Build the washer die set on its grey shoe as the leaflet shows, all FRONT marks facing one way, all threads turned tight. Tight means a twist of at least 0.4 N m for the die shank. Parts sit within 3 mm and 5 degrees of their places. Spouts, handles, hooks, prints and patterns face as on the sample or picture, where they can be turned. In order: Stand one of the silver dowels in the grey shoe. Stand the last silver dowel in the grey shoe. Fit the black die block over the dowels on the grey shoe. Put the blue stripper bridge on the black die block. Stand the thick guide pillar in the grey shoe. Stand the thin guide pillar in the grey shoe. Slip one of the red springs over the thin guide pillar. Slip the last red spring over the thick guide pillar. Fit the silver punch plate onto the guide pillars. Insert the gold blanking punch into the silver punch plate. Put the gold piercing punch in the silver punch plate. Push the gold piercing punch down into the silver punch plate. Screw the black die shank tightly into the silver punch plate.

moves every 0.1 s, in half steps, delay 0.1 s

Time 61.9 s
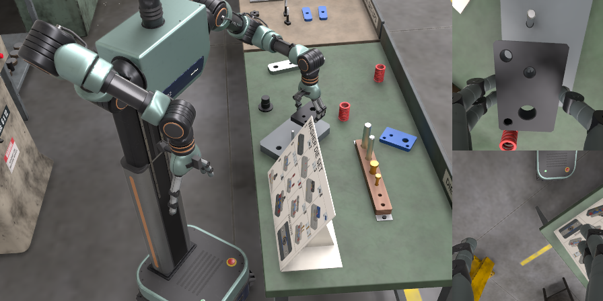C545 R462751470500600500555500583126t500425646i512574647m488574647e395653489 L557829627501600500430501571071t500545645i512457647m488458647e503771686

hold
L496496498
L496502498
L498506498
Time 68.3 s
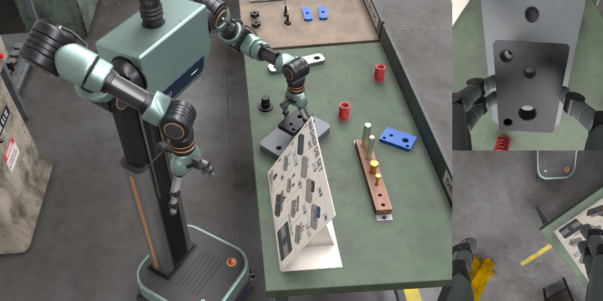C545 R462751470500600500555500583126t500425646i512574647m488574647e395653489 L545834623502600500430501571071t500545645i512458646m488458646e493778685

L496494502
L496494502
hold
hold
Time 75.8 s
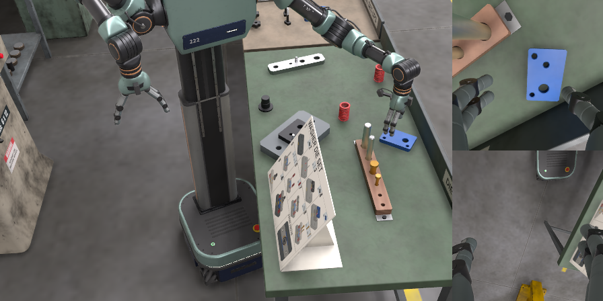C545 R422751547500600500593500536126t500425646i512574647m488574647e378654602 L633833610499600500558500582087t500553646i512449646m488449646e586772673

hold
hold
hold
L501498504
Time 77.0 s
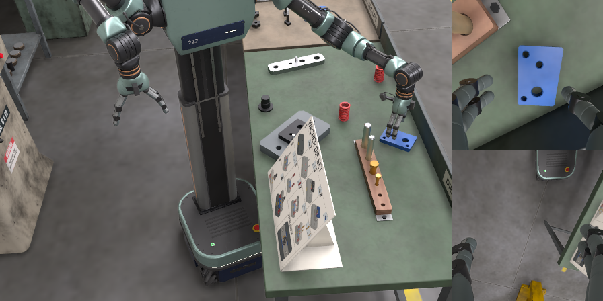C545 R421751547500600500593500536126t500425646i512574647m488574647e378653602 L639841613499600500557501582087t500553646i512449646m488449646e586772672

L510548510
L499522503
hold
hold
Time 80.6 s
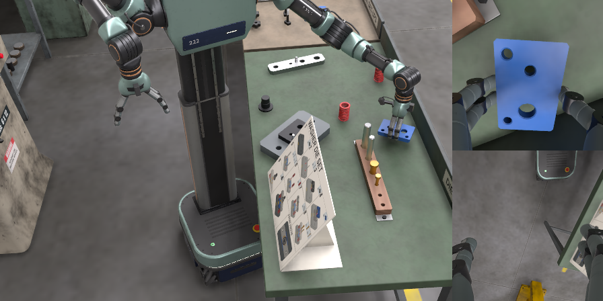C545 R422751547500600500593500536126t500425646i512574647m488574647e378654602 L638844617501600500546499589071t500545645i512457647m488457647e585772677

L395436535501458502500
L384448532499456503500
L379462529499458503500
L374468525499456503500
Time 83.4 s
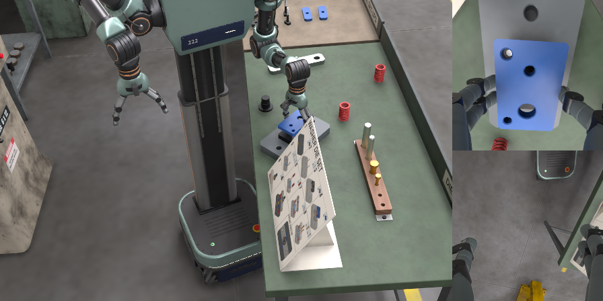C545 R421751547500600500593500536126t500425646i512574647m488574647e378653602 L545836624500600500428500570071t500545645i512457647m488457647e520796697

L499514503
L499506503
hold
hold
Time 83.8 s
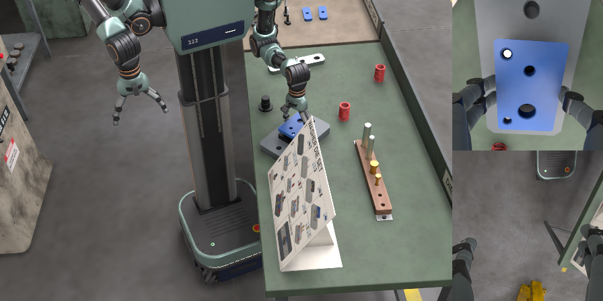C545 R421751547500600500593500536126t500425646i512574647m488574647e378653602 L545839624500600499428500570071t500545645i512457647m488457647e520795698

hold
L500508507
L501520509
L501528509
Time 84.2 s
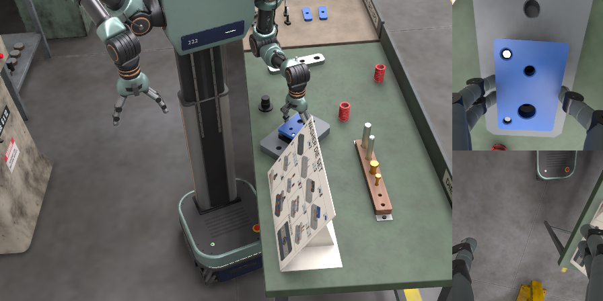C545 R421751547500600500593500536126t500425646i512574647m488574647e378653602 L545841624500600499428501570071t500545645i512457647m488457647e519795699

L501526509
L501526509
hold
hold
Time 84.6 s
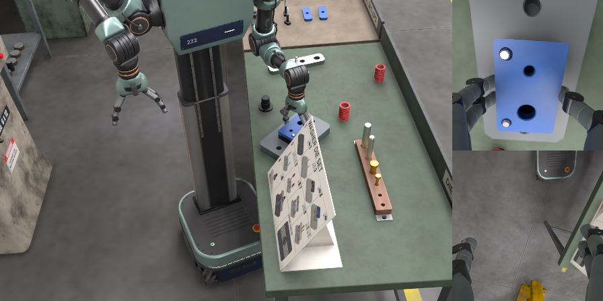C545 R420751547501600500593499536126t500425646i512574647m488574647e378653602 L545843624501600498429502570070t500544645i512457646m488457646e520795700

hold
L501524509
L503528508
L503528508
hold
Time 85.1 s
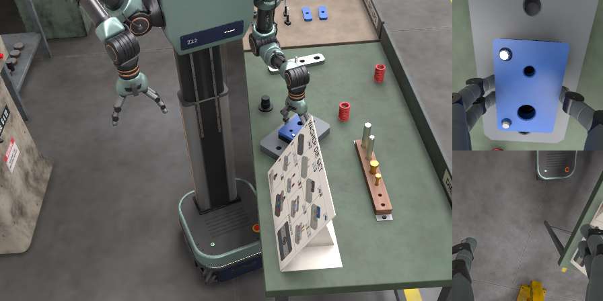C545 R420752547500600500593499536126t500425646i512574647m488574647e378653602 L545843624501600498429502570070t500544645i512457646m488457646e520795699

L501526509
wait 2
L502528511
L502530511
L502530511
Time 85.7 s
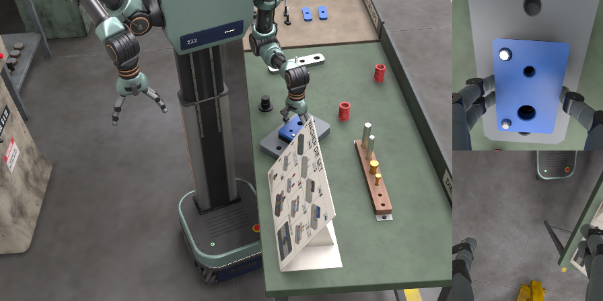C545 R420751547500600500593499536126t500425646i512574647m488574647e379653602 L545843624501600498429502570070t500544645i512457646m488457646e520795700

hold
hold
hold
L501512509
L500496507
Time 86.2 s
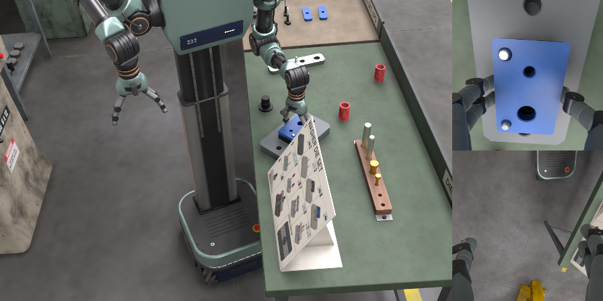C545 R420751547501600500593499536126t500425646i512574647m488574647e379653602 L545844624501600498429502570070t500544645i512457646m488457646e520795700

L500496507
L500496507501500502500
hold
hold
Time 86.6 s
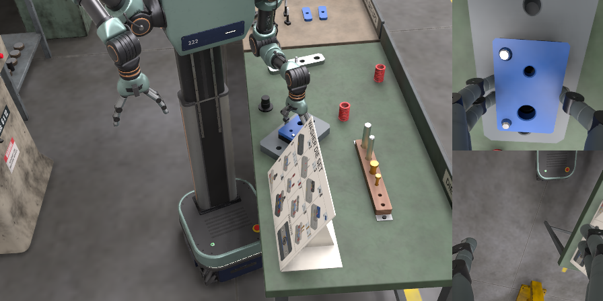C545 R421751547500600500593500536126t500425646i512574647m488574647e378653602 L545843624500600499429501570071t500544645i512457646m488457646e519795700

L499496506
L499494503
hold
hold
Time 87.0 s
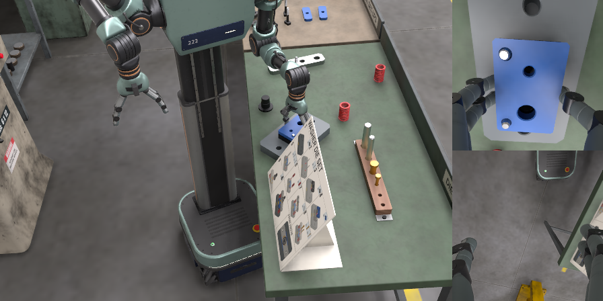C545 R421751547500600500593500536126t500425646i512574647m488574647e378653602 L545843624500600499429501570071t500544645i512457647m488457647e519795700

hold
L499500503t500481497i500516498m500516498
Lt500501500i500501500m500501500
Lt500501500i500499500m500499500
Lt500503500i500498500m500498500
L499498503t500503500i500497500m500497500
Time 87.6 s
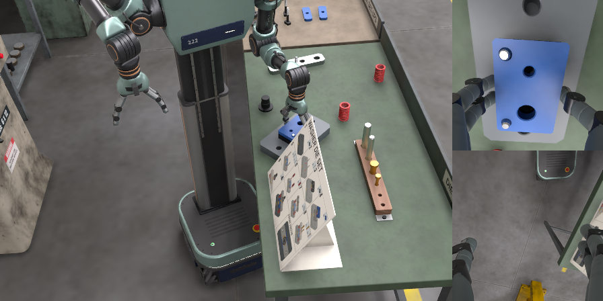C545 R421751547500600500593500536126t500425646i512574647m488574647e378653602 L545843624500600499429501570074t500546645i512455647m488455646e519795699

Lt500506500i500494500m500494500
Li500494500m500494500
Lt500503500i500497500m500497500
Lt500501501
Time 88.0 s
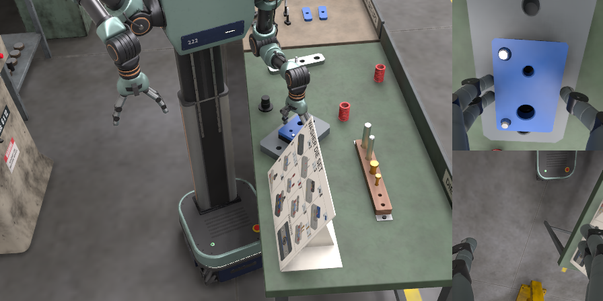C545 R421751547500600500593500536126t500425646i512574647m488574647e378653602 L545843625500600499429500570084t500551645i512450647m488450647e519795699

hold
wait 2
L499490503
L499470503
L499466503
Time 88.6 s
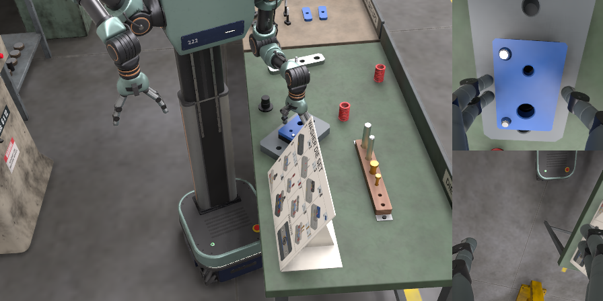C545 R421751547500600500593500536126t500425646i512574647m488574647e378653602 L545842625500600499429500570086t500552646i512449647m488449647e519795699

hold
hold
L501498502
hold
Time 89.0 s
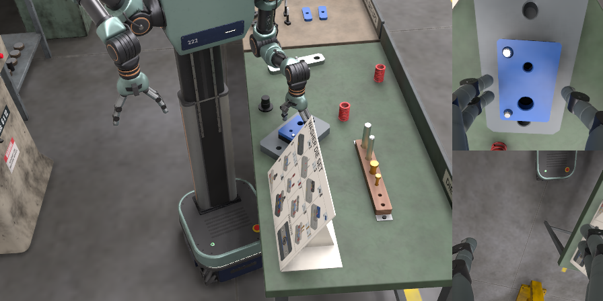C545 R421751547500600500593500536126t500425646i512574647m488574647e378653602 L545838625500600499429500570086t500552646i512449647m488449647e520795699

L509490499500498500500t500491500i500509500m500509500
L524478496499494498500t500487500i500512500m500512500
L549464486499488498500i500512500m500512500
L578456476499484498500i500512500m500512500
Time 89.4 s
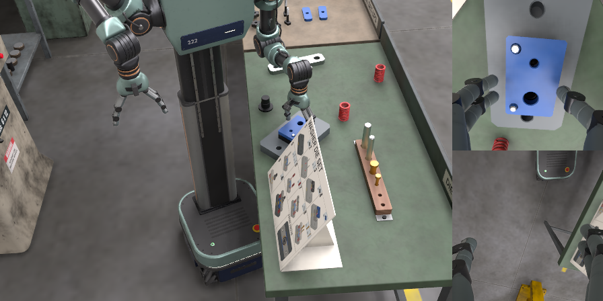C545 R421751547500600500593500536126t500425646i512574647m488574647e378653602 L548835624500600499426501568069t500544646i512457647m488457647e524796698

L598456470501484497500t500497500i500512500m500512500
L607458466501484497500t500495500i500512500m500512500
L609458465499484498500t500489500i500511500m500511500
L609458465498484497500t500488500i500505500m500505500
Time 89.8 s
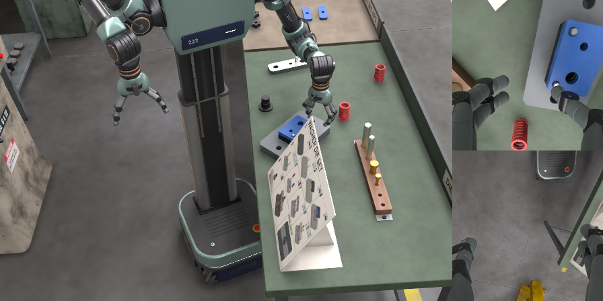C545 R421751547500600500593500536126t500425646i512574647m488574647e378653602 L569827616502600499419502559051t500538646i512470647m488470647e555791693

L609462465498484497500t500492500i500501500m500501500
L607466466498482497500t500492497i500508498m500508498
L609470465498482497500t500496500i500502500m500502500
L603480467496482498500t500491498i500507499m500507499
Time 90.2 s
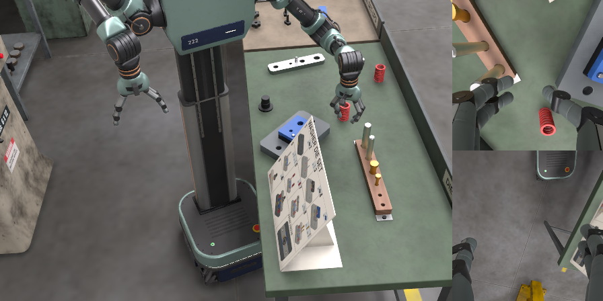C545 R421751547500600500593500536126t500425646i512574647m488574647e378653602 L589820610504600499413504550036t500528646i512474646m488474646e576780687

L581496474496486498500t500500501i500498501m500499501
L549512486498490497500
L520516494499494496500
L504508499
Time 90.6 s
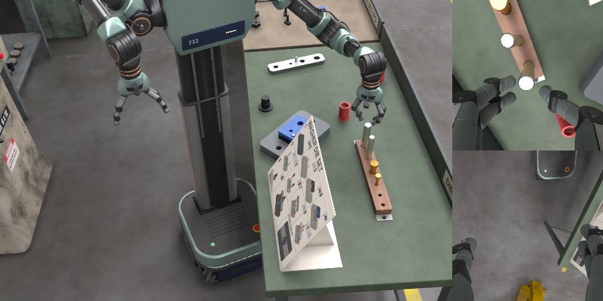C545 R422751547500600500593500536126t500425646i512574647m488574647e378653602 L607820603505600498408506539030t500524645i512477647m488477646e582776680

Lm500499500
L498498504500500500500
hold
hold
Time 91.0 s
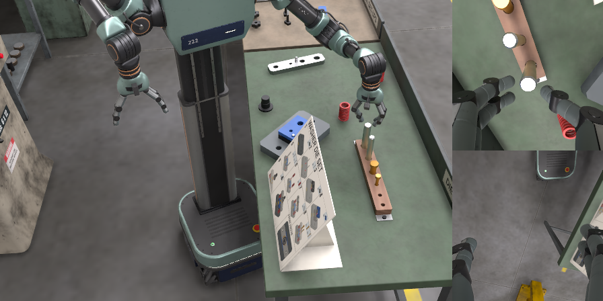C545 R421751547500600500593500536126t500425646i512574647m488574647e378653602 L607820603506600498408507539032t500525645i512476647m488476647e581777679

L497518502
L495538503497500499500
L493550504
L497550502
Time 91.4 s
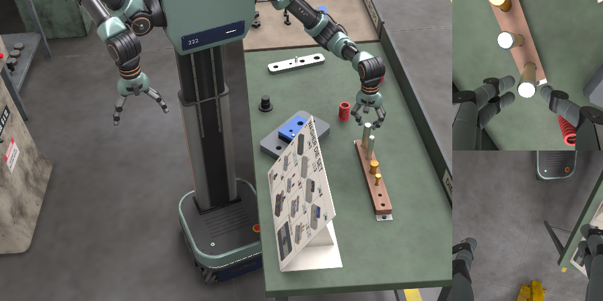C545 R421751547500600500593500536126t500425646i512574647m488574647e378653602 L607824603506600497408507539032t500525645i512476647m488476647e579778680

L498550501
L498546501
L498534501
L499516503
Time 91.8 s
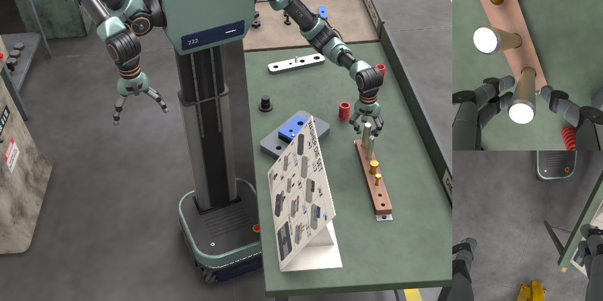C545 R421751547500600500593500536126t500425646i512574647m488574647e378653602 L607836604506600497408507539032t500525645i512476647m488476647e575782679

L499506503
hold
L498498501
hold
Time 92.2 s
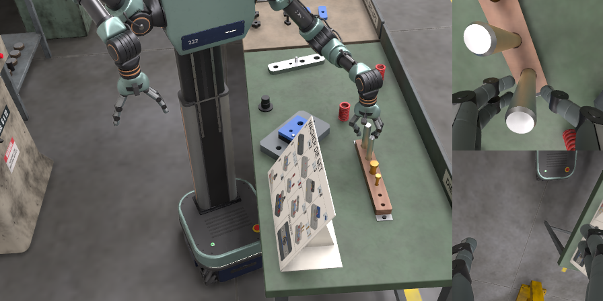C545 R421751547500600500593500536126t500425646i512574647m488574647e378653602 L607838604506600497408507539032t500525645i512476647m488476647e574783679

Lt500496500i500504500m500504500
Lt500495500i500505500m500505500
Li500505500m500505500
Lt500495500i500505500m500505500
Lt500495500i500505500m500505500
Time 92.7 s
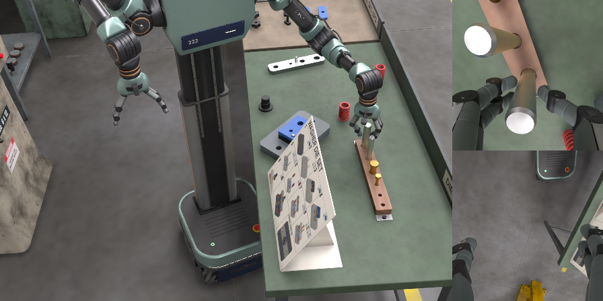C545 R421751547500600500593500536126t500425646i512574647m488574647e378653602 L607838603506600497408507539024t500521645i512480647m488480647e574783679

Lt500495500i500505500m500505500
Lt500495498i500505498m500504498
Lt500482492i500514494m500514494
Lt500471484i500523489m500523489
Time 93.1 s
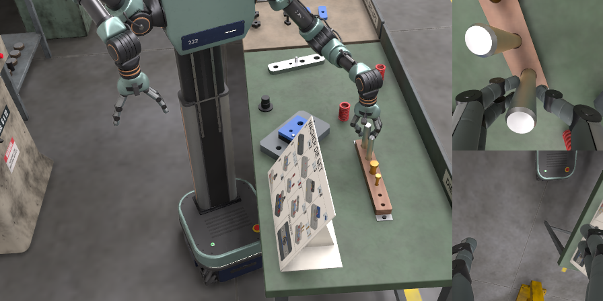C545 R421751547500600500593500536126t500425646i512574647m488574647e378653602 L607837603506600497408507539018t500518646i512483647m488483647e574783679

Lt500468481i500525488m500525488
Li500526488m500525488
hold
hold
